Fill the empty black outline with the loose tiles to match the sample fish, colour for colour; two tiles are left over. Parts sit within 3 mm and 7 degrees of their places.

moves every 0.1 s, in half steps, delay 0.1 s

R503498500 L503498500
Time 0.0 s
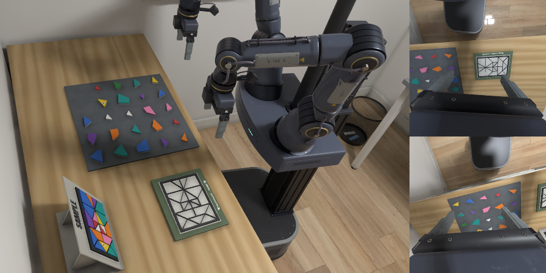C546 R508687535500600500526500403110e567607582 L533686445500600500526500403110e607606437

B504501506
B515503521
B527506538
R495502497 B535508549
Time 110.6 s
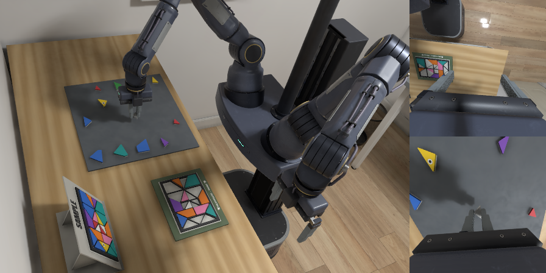C546 R472741496500600500596500528015e503630546 L576686368500600500542500409110e621606429

R576498399500582500500e523490413
R576498399500584500500
R575498401500584500500
R575498401498584501500
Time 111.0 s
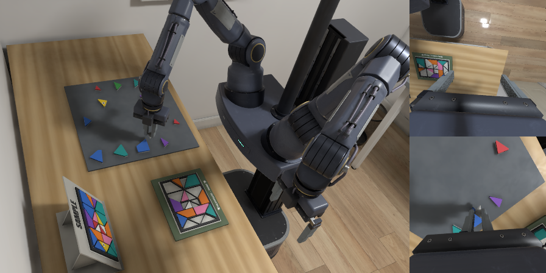C546 R489741474500600501594500467015e509627526 L576686368500600500542500409110e621606429

R576500399498584501500
R578500398497584500500
R575504401499584498500
R573506402500584500500
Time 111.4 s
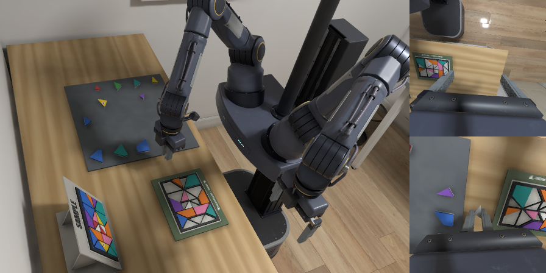C546 R505741451500600500556500417015e521628506 L576686368500600500542500409110e621606429

R576510399500584500500
R574512404498580501500
R567512414498574501500
R554510430497560500500
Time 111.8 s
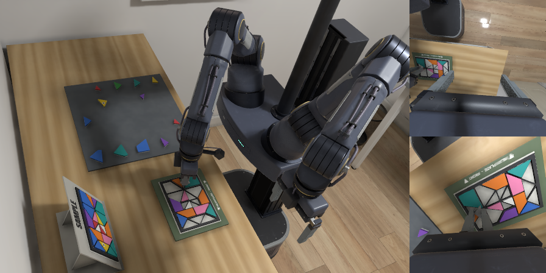C546 R521743429500600501496501400015e536634487 L576686368500600500542500409110e621606429

R535508454497540500500
R520504477500522500500
R508500494
hold
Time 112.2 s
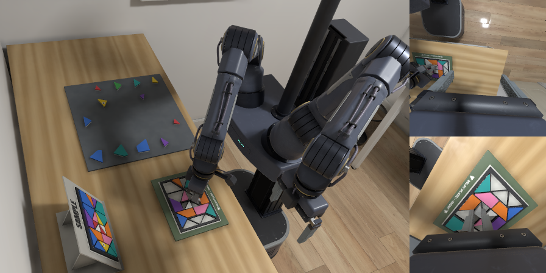C546 R530745418500600501464501407015e545640479 L576686368500600500542500409110e621606429

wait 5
R500498503
hold
hold
R501502504
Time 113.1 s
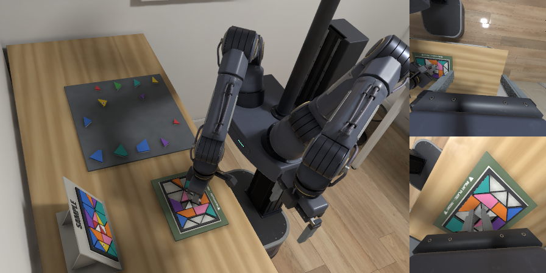C546 R530745418500600501464501407015e545640479 L576686368500600500542500409110e621606429

R501506504
R500508503
R501506502
R501504502
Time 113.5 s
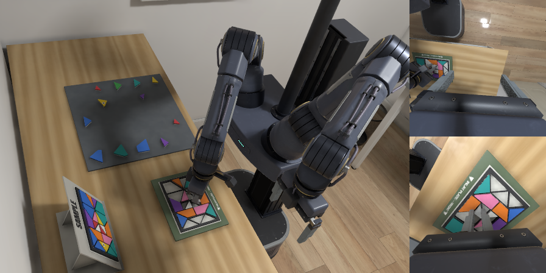C546 R530747418500600501464501407015e545641478 L576686368500600500542500409110e621606429

hold
hold
hold
R501500502498500501510
R501500502498500501506
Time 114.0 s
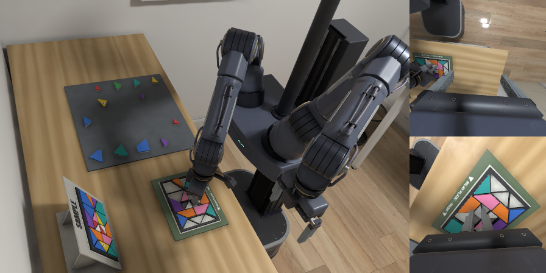C546 R530747418500600501464501407015e545641478 L576686368500600500542500409110e621606429

hold
hold
hold
hold
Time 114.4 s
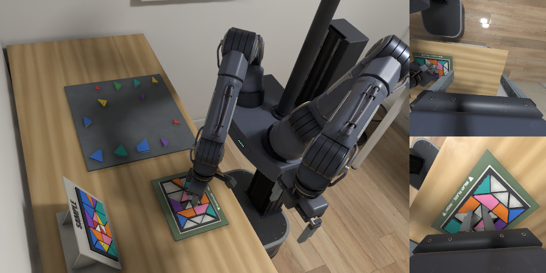C546 R530747418500600500464500407021e545641478 L576686368500600500542500409110e621606429

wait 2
R500488503
R499476506500502500500
R494472515500506500500
R488476530500512500513
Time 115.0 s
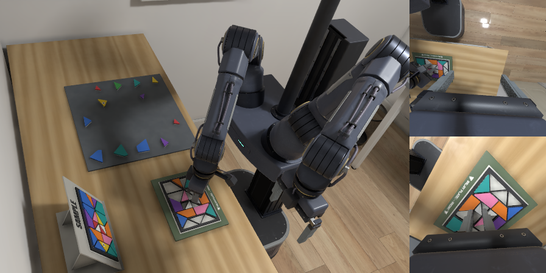C546 R529744418500600500463500407021e545639479 L576686368500600500542500409110e621606429

R473482557500522500500
R462486581500530500500
R455490599500536500500
R452496604500538500500e474460554
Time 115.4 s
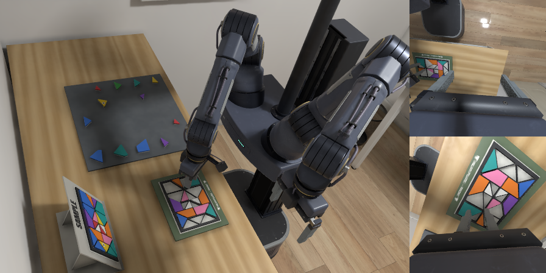C546 R523741432500600500446500416034e543631486 L576686368500600500542500409110e621606429

R450500605500540500500
R450504608500540500500
R448508609500540500500
R452512607500540500500
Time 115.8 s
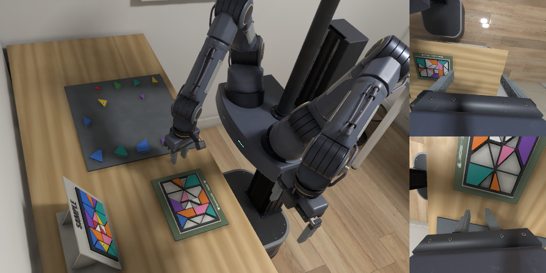C546 R512742455500600500424500435034e538623498 L576686368500600500542500409110e621606429

R456512596500536500500
R463512580500530500500
R476510554503520500500
R489506529503510500500
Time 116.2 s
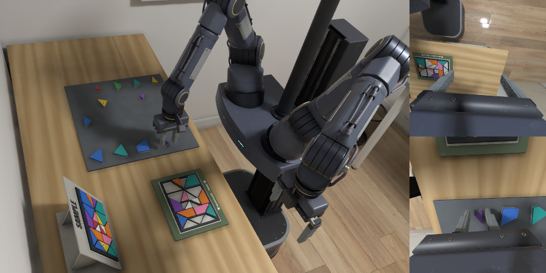C546 R503745474500600500410500457034e532620506 L576686368500600500542500409110e621606429

R496502511500504500500
hold
hold
hold
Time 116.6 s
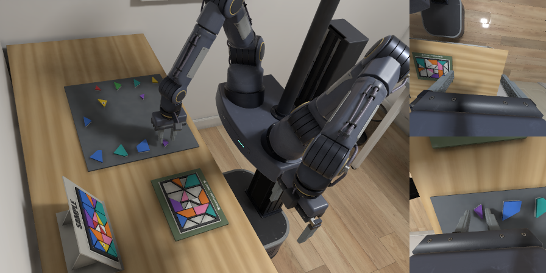C546 R502745476500600500409500459034e531620507 L576686368500600500542500409110e621606429

hold
R501506502
R500514503
R498516501
R498514501
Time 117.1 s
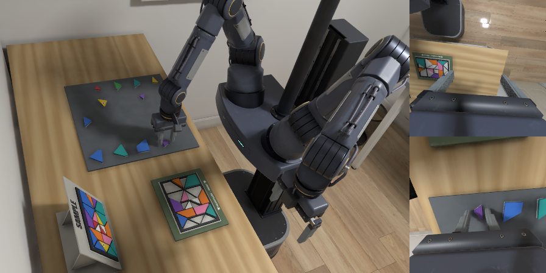C546 R502747476500600500409500459034e530621506 L576686368500600500542500409110e621606429

R501508502
hold
R501500502
R501500502500500500476
hold
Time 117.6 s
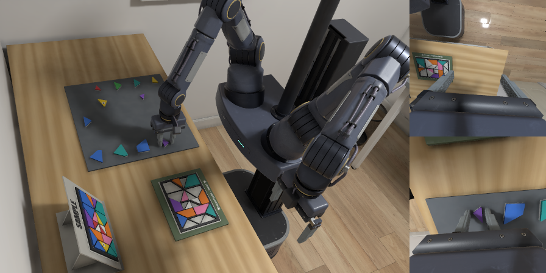C546 R502749476500600500409500459034e529623504 L576686368500600500542500409110e621606429

hold
hold
hold
hold
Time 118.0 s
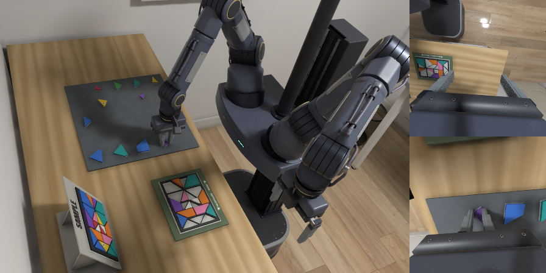C546 R502749476500600500409500459019e529623504 L576686368500600500542500409110e621606429

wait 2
R500486503
R501472502500498500500
R505468496498488501500
R507472489500474500500
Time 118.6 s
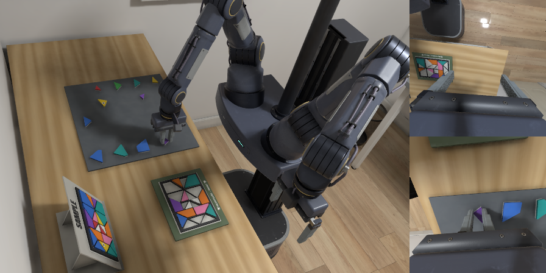C546 R502745476500600500409500458019e531621506 L576686368500600500542500409110e621606429

R511478476500450500500
R517482464500430500500
R519490457500416500500
R521496453500410500500
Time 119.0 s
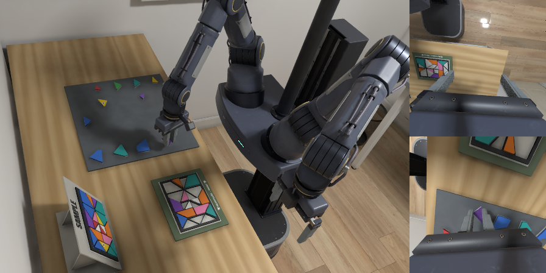C546 R505741469500600500435500424019e532619508 L576686368500600500542500409110e621606429

R523498451500406500500
R521498453499406498500
R523500454499406498500e472520494
R523502451497406500500e473522491
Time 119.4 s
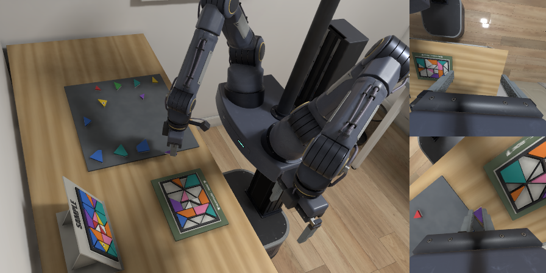C546 R509741458500600500502500400019e528622506 L576686368500600500542500409110e621606429

R521504453498408501500e478526484
R523506451500406500500
R523508451500408500500
R523512454498408501500
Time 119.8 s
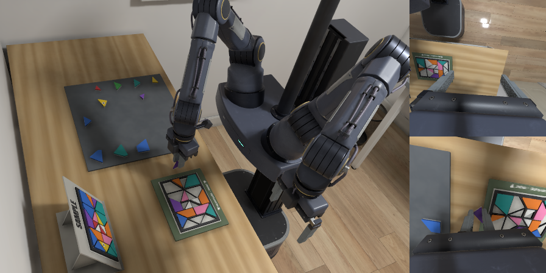C546 R514742447500600500568500427019e523628503 L576686368500600500542500409110e621606429

R519512460498418501500
R517510466499430498500
R511508479500454500500
R505506491498478501500
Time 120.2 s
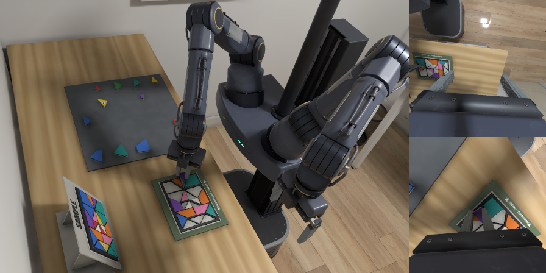C546 R518745438500600500597500476019e519635499 L576686368500600500542500409110e621606429

hold
R501498502500498500500
R501498502
hold
